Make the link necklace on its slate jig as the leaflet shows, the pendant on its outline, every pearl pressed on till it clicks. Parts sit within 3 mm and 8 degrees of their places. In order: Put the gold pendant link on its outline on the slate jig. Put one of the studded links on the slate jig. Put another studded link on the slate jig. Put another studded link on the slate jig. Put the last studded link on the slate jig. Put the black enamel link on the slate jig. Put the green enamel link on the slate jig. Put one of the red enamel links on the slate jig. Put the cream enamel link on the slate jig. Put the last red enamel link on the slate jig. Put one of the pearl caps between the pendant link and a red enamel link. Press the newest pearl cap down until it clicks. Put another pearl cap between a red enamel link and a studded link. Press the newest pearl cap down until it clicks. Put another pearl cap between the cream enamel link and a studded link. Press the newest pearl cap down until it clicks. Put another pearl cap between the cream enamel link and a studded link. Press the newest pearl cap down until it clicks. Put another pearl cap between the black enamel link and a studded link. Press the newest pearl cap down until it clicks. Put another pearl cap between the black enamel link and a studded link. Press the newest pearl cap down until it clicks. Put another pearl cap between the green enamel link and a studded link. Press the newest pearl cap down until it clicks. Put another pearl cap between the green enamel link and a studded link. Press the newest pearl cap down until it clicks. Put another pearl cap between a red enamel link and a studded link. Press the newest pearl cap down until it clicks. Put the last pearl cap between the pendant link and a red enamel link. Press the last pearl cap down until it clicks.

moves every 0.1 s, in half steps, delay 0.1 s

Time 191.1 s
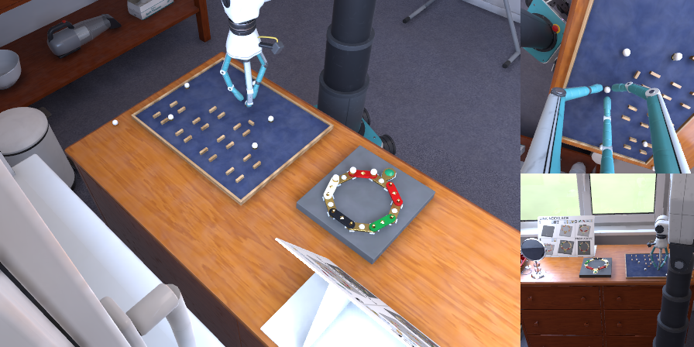C551 R490701470500600500424500435021t500483700i515508699m486508700e468621558

R502512500
hold
R502502500
hold
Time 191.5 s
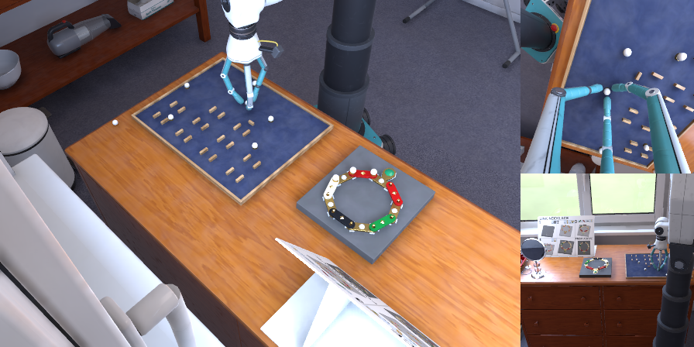C551 R490704469500600500424500435021t500483700i515508699m486508700e469622558

Rt500503500i498499500m503499500
Rt500505500i496498500m505498500
Rt500505500i496498500m504497500
Rt500505500i496498500m504497500
Rt500505500i496498500m504497500
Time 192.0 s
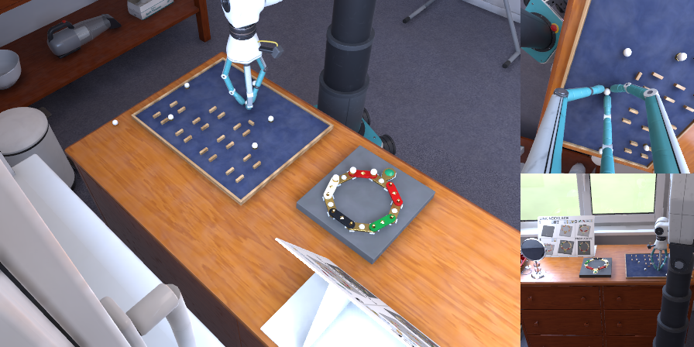C551 R490704469500600500424500435013t500487700i512507699m490506700e469622558

Rt500501500i499500500m501499500
Rt500505498i494496497m507496497
Rt500509496i488493495m512493494
R502496500t500512495i485491493m516491493
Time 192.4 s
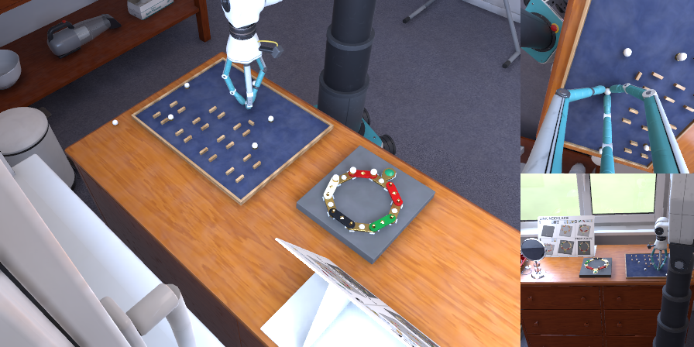C551 R490704469500600500424500435010t500489700i510506700m490506700e469622558

R502478500m515491494
R504458494m514491494
R505440468
R507434434
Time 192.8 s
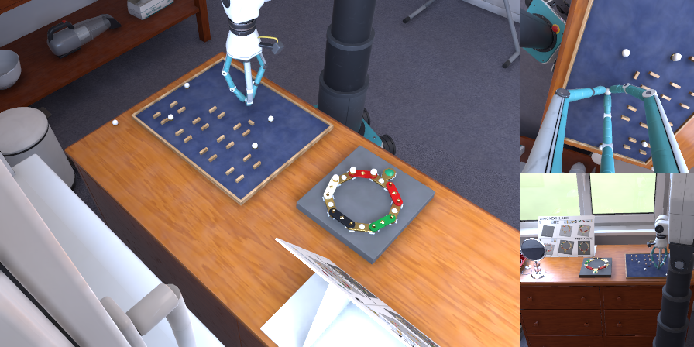C551 R490700469500600500424500435008t500490699i510506699m491505699e468621558

R512442400
R518460378e490534368
R524478368e498532356
R530488365
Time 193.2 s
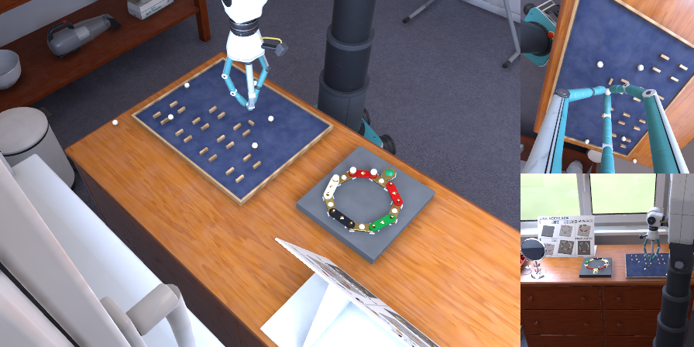C551 R492691452500600500424500435008t500490699i510506699m491505699e466626543

R538494367
R548494369
R560496375
R572496381
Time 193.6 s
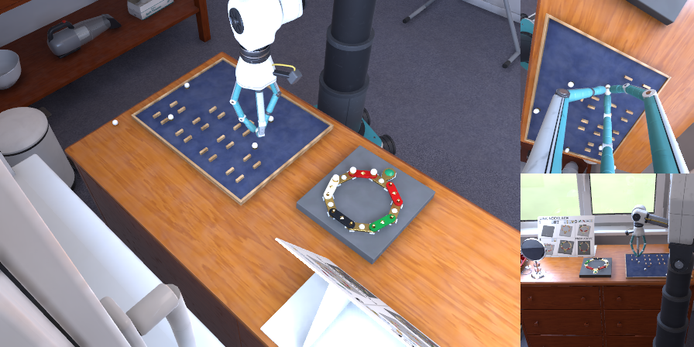C551 R498691429500600501424500435008t500490699i510506699m491505699e469630518

R582496387
R590494394
R598496402
R602496408
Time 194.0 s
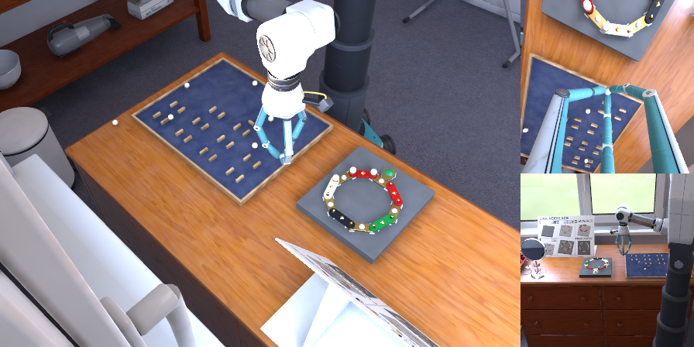C551 R512691410500600501424500435008t500490699i510506699m491505699e480633497

R599498418e573492411
R589500431e565490425
R565510451e547492449
R544518471
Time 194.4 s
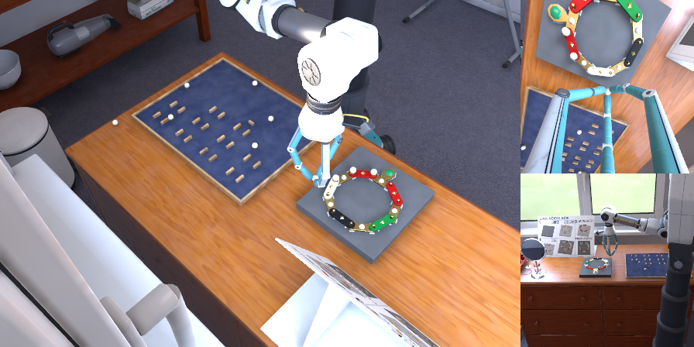C551 R526691397500600501424500435008t500490699i510506699m491505699e493632481

R522516488
hold
hold
hold
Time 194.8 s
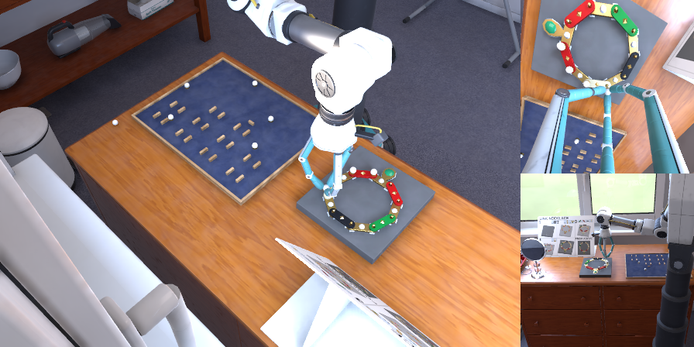C551 R532694393500600500424500435008t500490699i510506699m491505699e497632477

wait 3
R500496504
hold
hold
R500496504
hold
hold
R506502504
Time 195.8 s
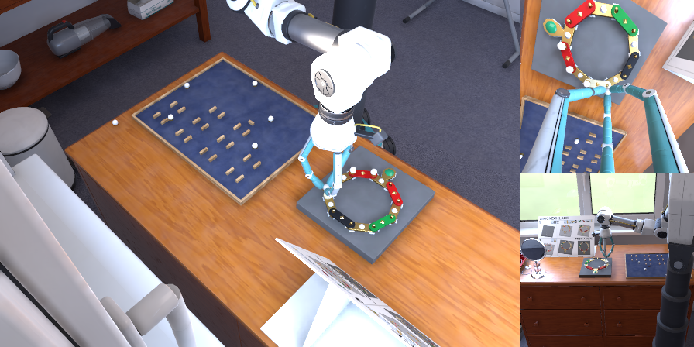C551 R532694393500600500424500435008t500490699i510506699m491505699e497632477

R512508502
R512512502
R508512502
R502512502
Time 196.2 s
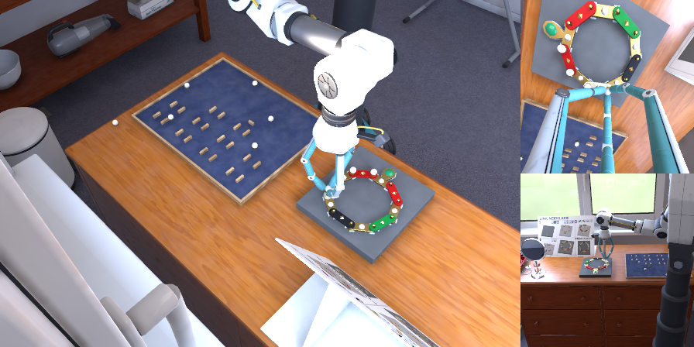C551 R533695393500600500424500435008t500490699i510506699m491505699e498632477

R500512502t500507498i489494496m511493495
Rt500502500i496498499m504497499
Rt500499500i501500500m499500500
Ri501501500m499501500
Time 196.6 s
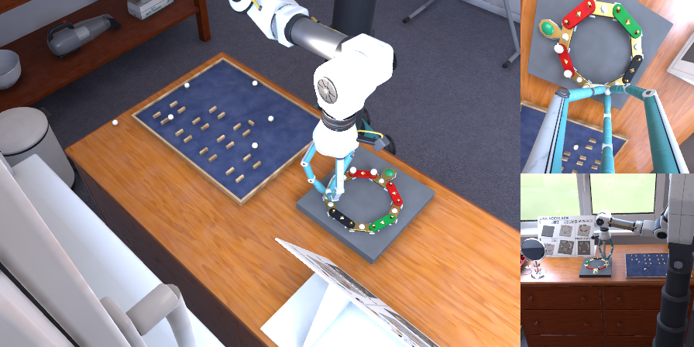C551 R533698393500600500424500435009t500489699i510506699m491505699e499632477

Rt500499500i501501500m499501500
Rt500498500i502501500m498501500
Rt500496500i503502500m497502500
Ri502501500m496502500
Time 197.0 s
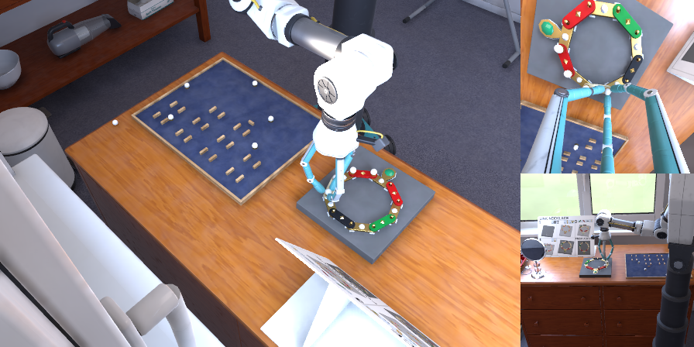C551 R533698393500600500424500435013t500487699i512507699m489507700e499632478

hold
Rt500499500
Rt500499500
Ri501500500
R500494504t500501500i500499500m501499500
R500488502t500501500
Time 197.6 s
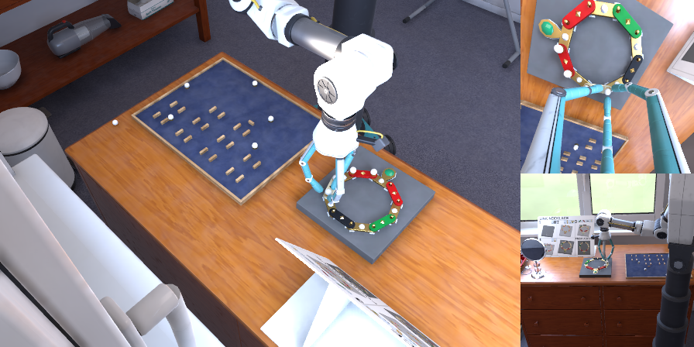C551 R533698393500600500424500435021t500483699i514508700m485509700e499632478

R500480502t500499500i499500500
R500478502t500501500i499500500
R502482502t500501500
Rt500501500
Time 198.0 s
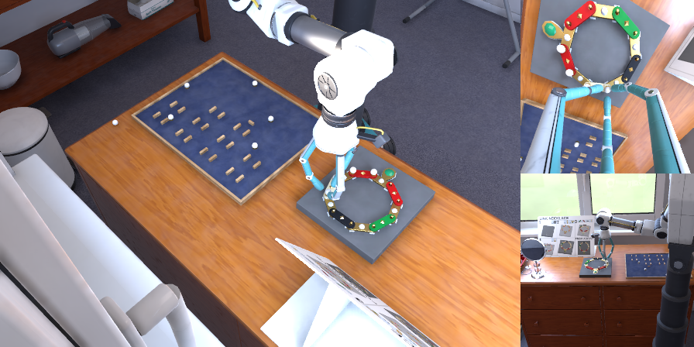C551 R533695393500600500424500435019t500484699i514508699m486508700e498632477

hold
hold
Rt500504500i496498500m505497500
hold
Rt500504500i496498500m505497500
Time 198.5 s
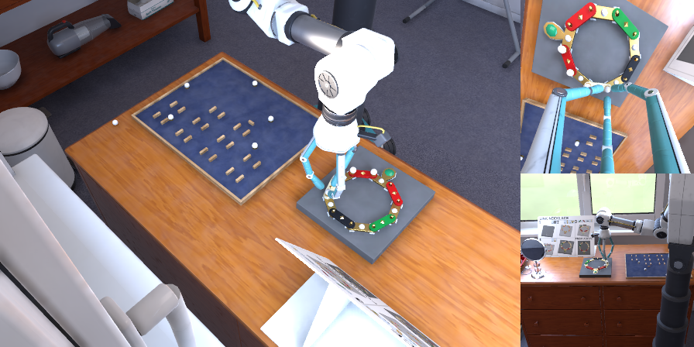C551 R533695393500600500424500435018t500485699i513508699m487508700e498632477

Rt500504500i496497500m505497500
Rt500504500i496497500m505497500
Rt500504500i496497500m505497500
Rt500504500i495498500
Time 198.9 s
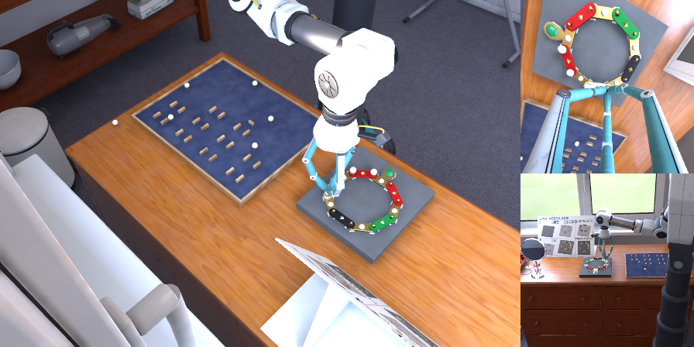C551 R533695393500600500424500435004t500491699i508504700m494504700e498632477

Rt500505500
Rt500503499i495498498m506496497
R500500502t500505498i493496497m509495496
R500504502t500505498i492495497
R500508502
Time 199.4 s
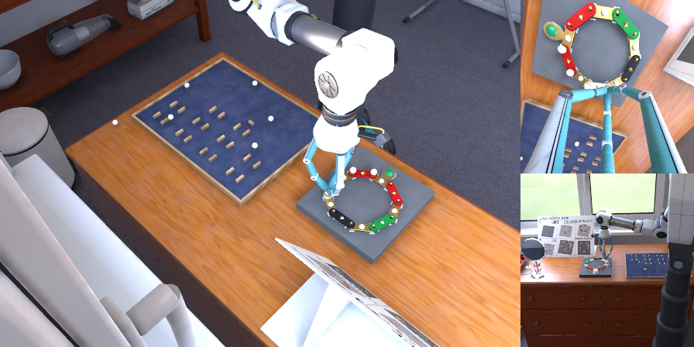C551 R533695393500600500424500435000t500494700i505503700m496503700e498632477

R500512504
R502516504t500508497i489494495m512493495
R502518504
hold
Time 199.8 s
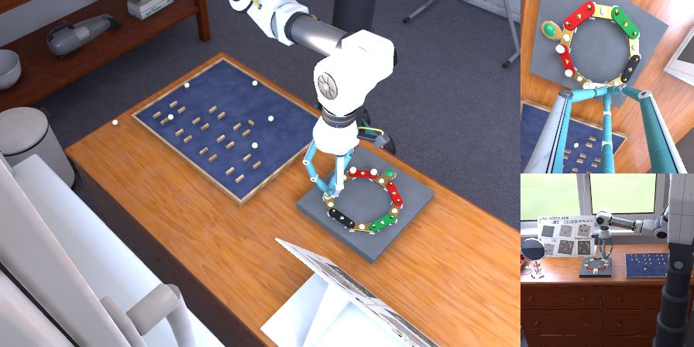C551 R533696392500600499424500435000t500494700i505502700m495502700e499632477

Ri489495496
hold
hold
hold
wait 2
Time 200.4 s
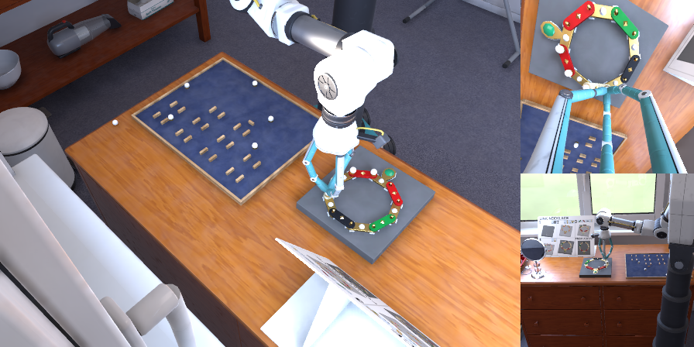C551 R533696392500600499424499435000t500494699i505502699m495502699e499632477

hold
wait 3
R500494508i490495496m512494496
R496476518t500503499i495498498m506497498
R481470548t500494499i504503499m496503499
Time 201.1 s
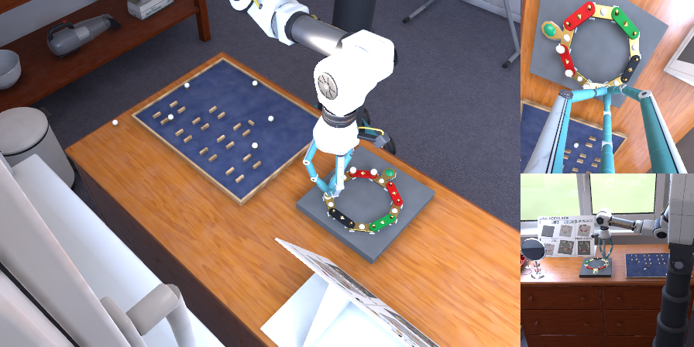C551 R533695393500600500424500435000t500494699i505502700m496502700e499632477

R463472583t500489500i509506500m490506500
R448482613m490506500e430516593
R444490625e424512605
R442496629
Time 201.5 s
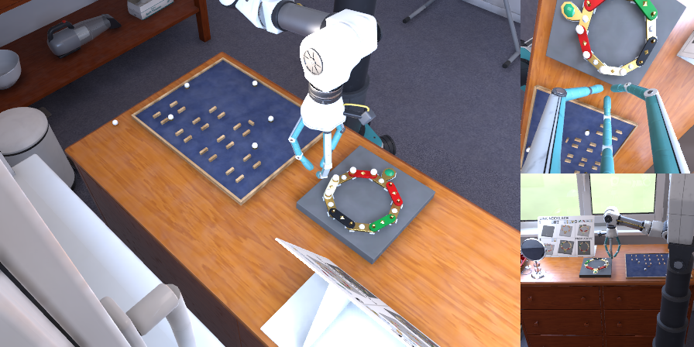C551 R527692406500600499424500435019t500484699i514508700m486508700e492634487

R442498629
R442498629
R442498629
R442498627
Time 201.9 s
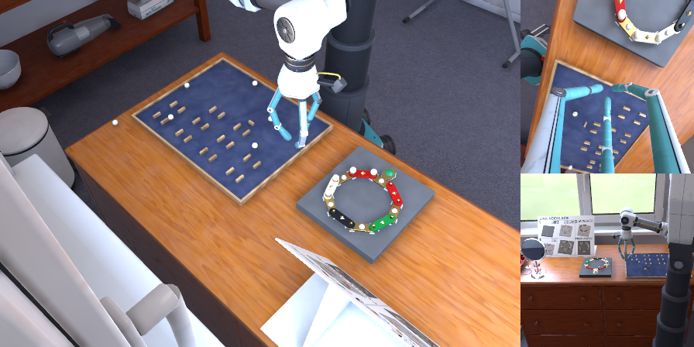C551 R517692428500600499424500435021t500483699i514508700m485509700e480635507

R442500625
R448510615e454466619
R456522599e464464605
R471534568e477474572
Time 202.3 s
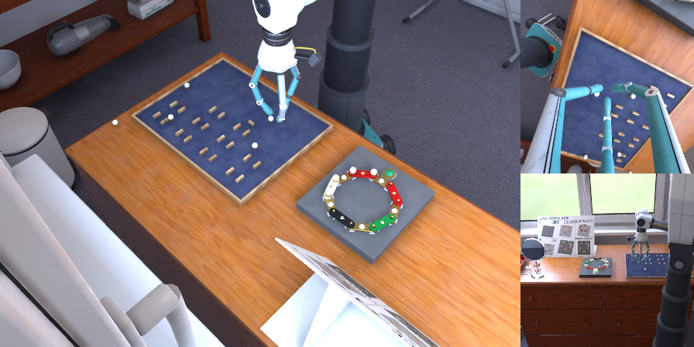C551 R507693448500600499424500435021t500483699i514508700m485509700e471631529

R485538538
R494530516
hold
hold
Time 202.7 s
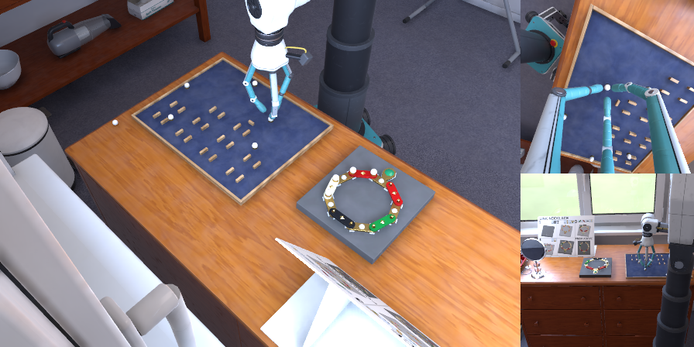C551 R504698455500600500424500435021t500483699i514508700m485509700e469628539

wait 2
R502498500
hold
R502498498
R502500498
hold
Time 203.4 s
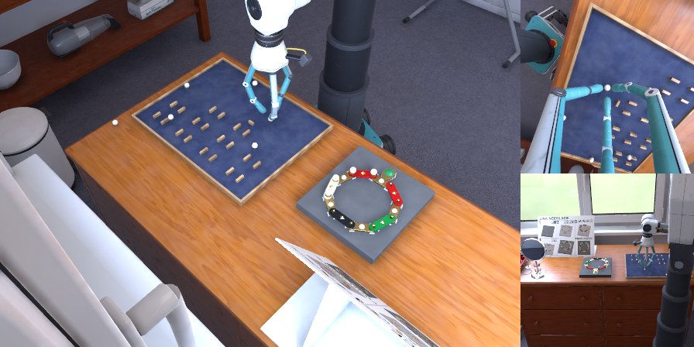C551 R504699455500600500424500435021t500483699i514508700m485509700e469628539

hold
hold
R504506502
R504514502
R504520502
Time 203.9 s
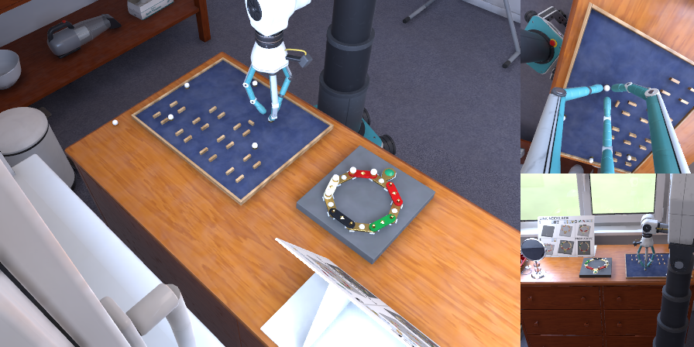C551 R504699455500600500424500435021t500483699i514508700m485509700e469629539

R502520502
R502516502
R502512502
hold
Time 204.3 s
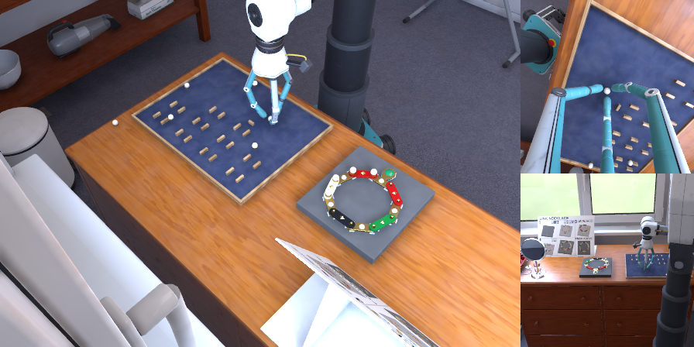C551 R504703455500600500424500435021t500483699i514508700m485509700e470629539

hold
hold
Rt500502500i497498500m502499500
Rt500505500i495497500m504497500
Rm504497500
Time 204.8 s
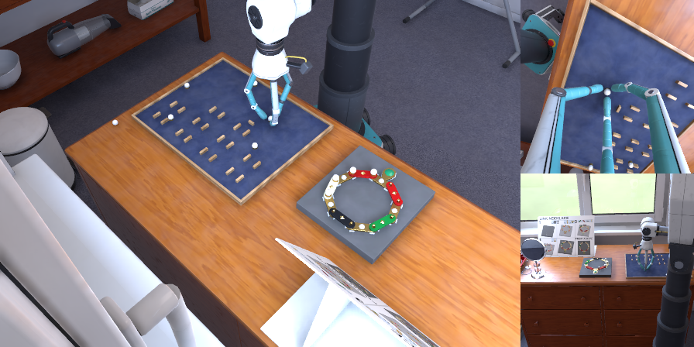C551 R504704455500600500424500435021t500483699i514508700m485509700e470629539

Rt500505500i495497500m504498500
Rt500505500i495497500m505498500
Rt500502499i497498498m503498498
Rt500506497i491495496m509495496
Rt500510495i486492493m514492493
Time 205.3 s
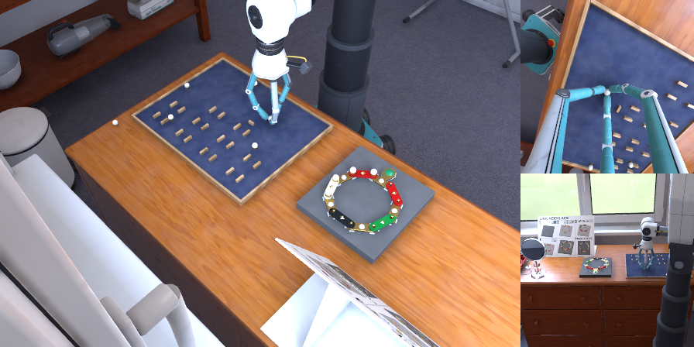C551 R504704455500600500424500435010t500489700i509505701m489506700e470629539

R502496500t500511496i485492494m515492494
R502478500
R504458494i485491494
R514440472
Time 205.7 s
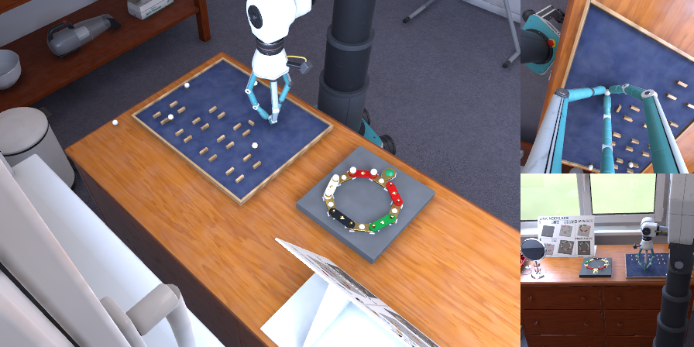C551 R504703455500600500424500435008t500490698i508505699m490506699e470629539

R525432444m514491494
R539442411
R546460389e528524374
R550478377e536520365
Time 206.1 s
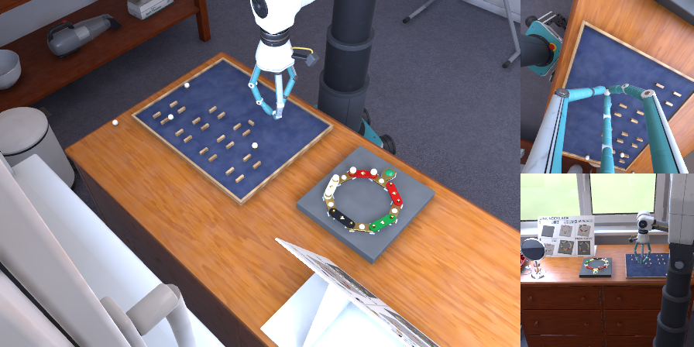C551 R507694449500600499424500435008t500490698i508505699m490505699e471631530

R552488373e544514365
R554494373e550508369
R554496373
R554496373
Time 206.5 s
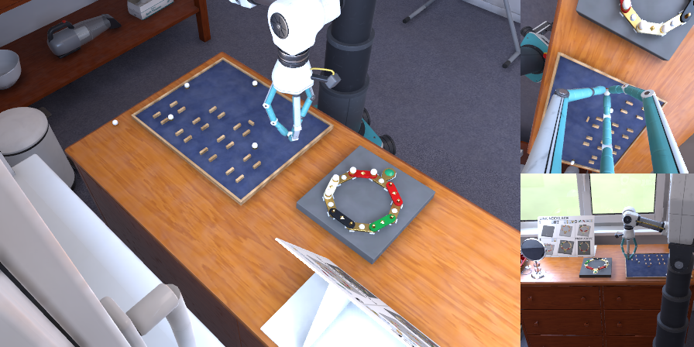C551 R516691425500600500424500435008t500490698i508505699m490505699e479635507

R554496373
R554496375
R552496377
R550496385m515493495
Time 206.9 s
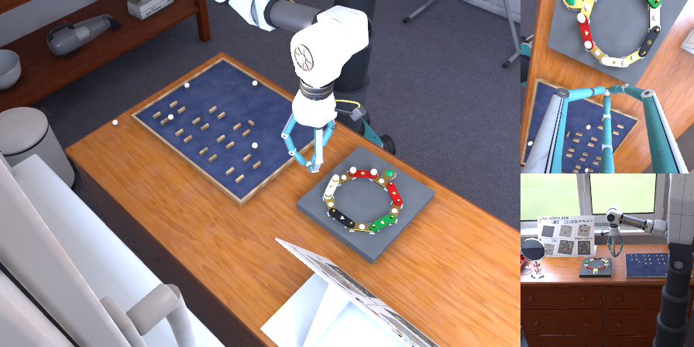C551 R525691403500600501424500435008t500490698i508505699m490505699e490633486

R544500399
R531508427
R519518454
R510516480
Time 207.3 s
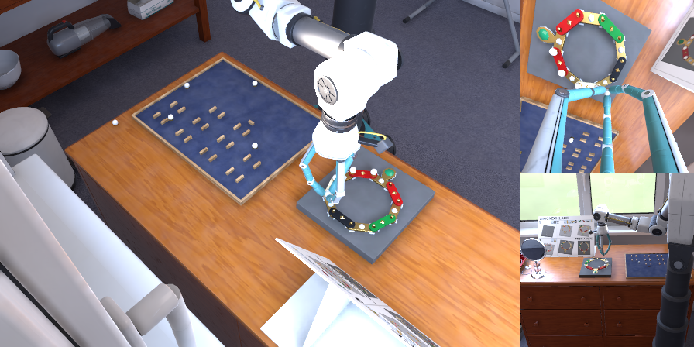C551 R533691385500600501424501435008t500490698i508505699m490506699e501628470

hold
hold
hold
Rt500509497i485491493m515491494
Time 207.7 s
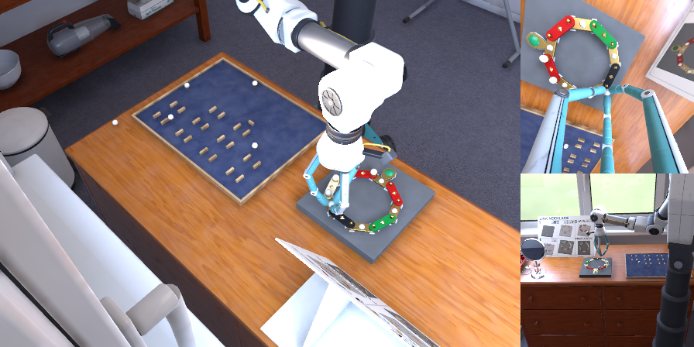C551 R534694382500600500424500435008t500490698i508505699m490506699e503628468

R500496502
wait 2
R500496504
hold
R500496504
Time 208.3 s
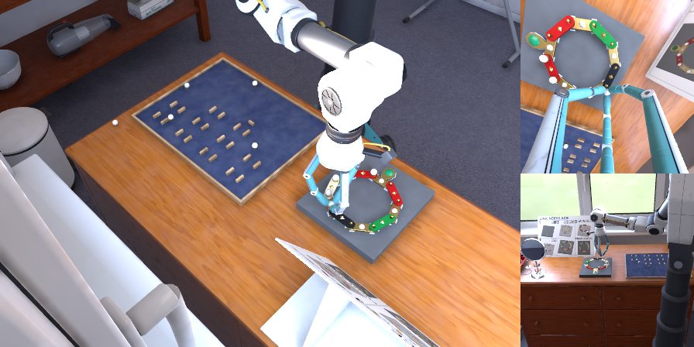C551 R534694382500600500424500435008t500490699i508505699m490505699e503628468

R500496504
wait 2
R506502500
R512508498
R514512498
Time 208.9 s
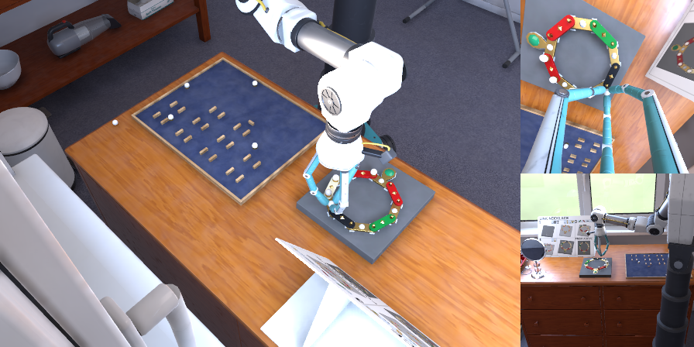C551 R534694382500600500424500435008t500490699i508505699m490505699e503628468

R508512500
R504512502
R502512504t500507498i489494495m512494495
Rt500502500i496498499m504498499
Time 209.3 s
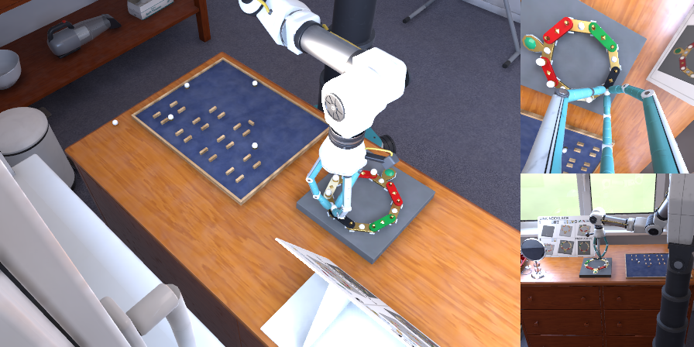C551 R535697381500600500424500435008t500490699i508505699m490505699e504628468

Rt500499500i501500500m499500500
Ri501501500m499501500
Rt500499500i501501500m498501500
Rt500498500i502501500m498501500
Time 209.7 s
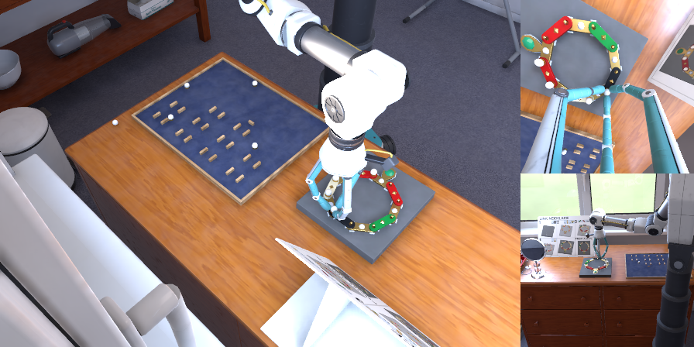C551 R535698381500600500424500435012t500488699i510506700m488506700e505628468

Rt500496500i502501500m498501500
Rt500497500i504502500m498501500
Rm499501500
Rm499501500
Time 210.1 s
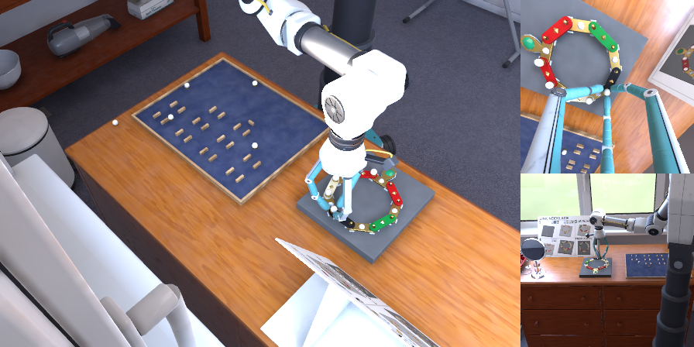C551 R535698381500600500424500435019t500484699i513508700m486507700e505628468

Rt500499500
hold
R500494502i499499499m502499499
R500488504t500501501i499500500m501500500
R500480504i499500500m501500500
R500478504t500503499i495498499m505498499e490494494
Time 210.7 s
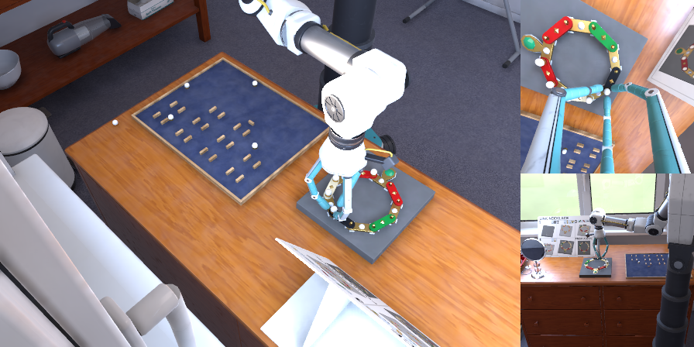C551 R535697381500600500424500435019t500484700i514508699m486508699e504628468

R500482504t500501500i500499500m501500500
Ri501500500m499500500
hold
hold
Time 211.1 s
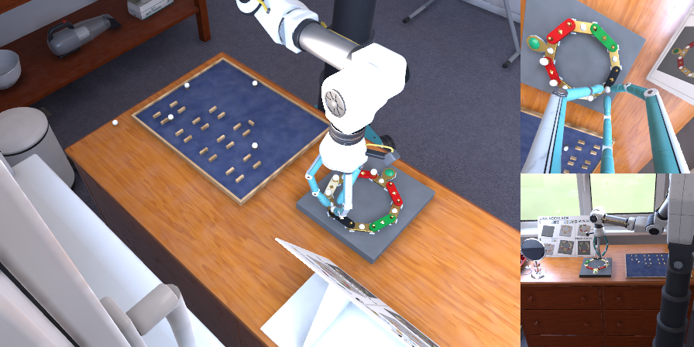C551 R535695382500600500424500435017t500485700i513507699m487507699e503628468

Rt500504499i498499500m502499500
Rt500506499i496498500m504498500
Rt500505500
Rt500504500i496498500m504498500
Rt500504500i496498500m504498500
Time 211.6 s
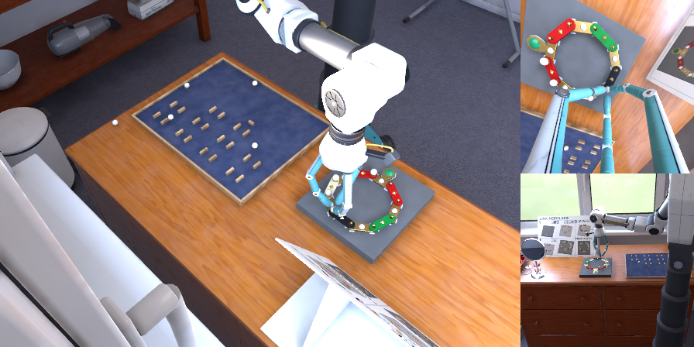C551 R535694382500600500424500435009t500490699i510506699m490506699e503628468

Rt500505500i496498500m504498500
Rt500504500i496498500m504498500
Rt500503500i496498500m504498500
Rt500502499i498499499m502499499
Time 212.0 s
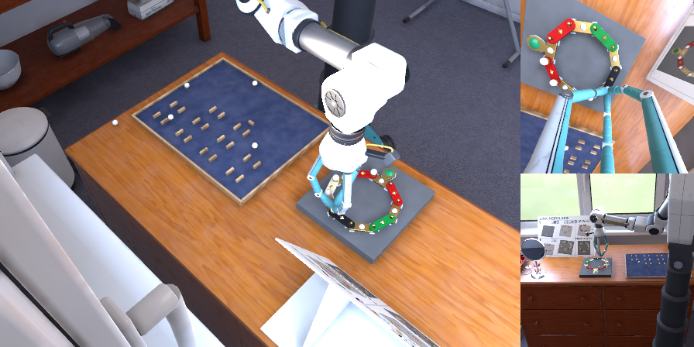C551 R535694382500600500424500435000t500495700i506504700m494504700e503628468

R500500502t500506498i494496497m506496497
R500502502
R502506502
R502510504
R502512504
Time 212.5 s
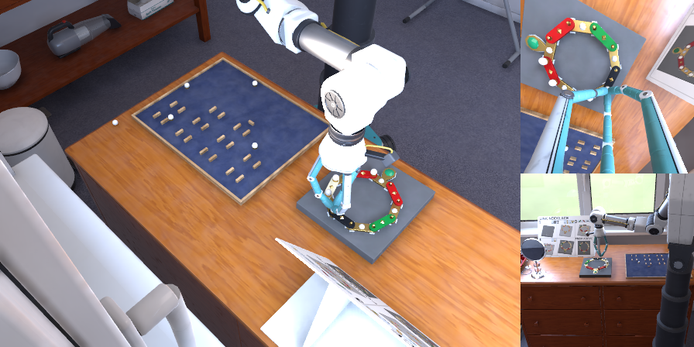C551 R535695382500600500424500435000t500496699i505504699m495504699e503628468

R500516504t500508497i491494496m509494496
hold
Rt500507498
hold
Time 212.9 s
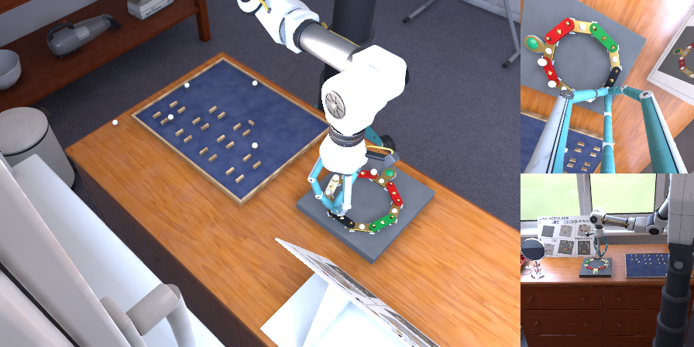C551 R535696382500600500424500435000t500497699i505504699m495504699e504628468

hold
R498494506t500505498i493494497m507494497
R492476512t500498500i500498499m500498499
R471470538t500489501i507503500m493503500
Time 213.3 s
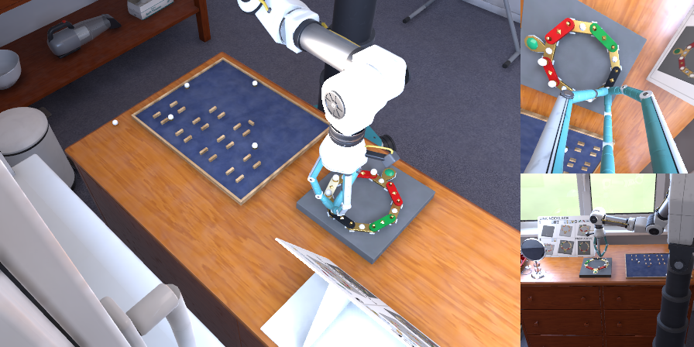C551 R535695382500600500424500435000t500496699i505504699m495504699e504628468

R449470567t500488500i509505500m491505500
R430482593
R422490603t500496500
R418496605e412510593
